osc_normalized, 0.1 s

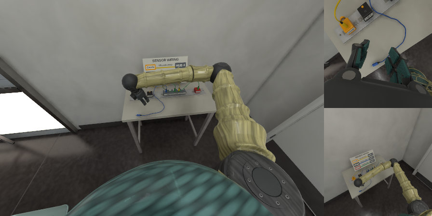R 696 -157 145, 32 -28 -90, -91 -37 -21, 54. Base. Camera 122 -35 675, 61 -29 -74, -43 -90 0

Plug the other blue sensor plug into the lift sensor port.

[-0.014, 0.055, -0.073, 0.069, 0.052, -0.065, 0.03, 0.000, 0.000, 0.000]
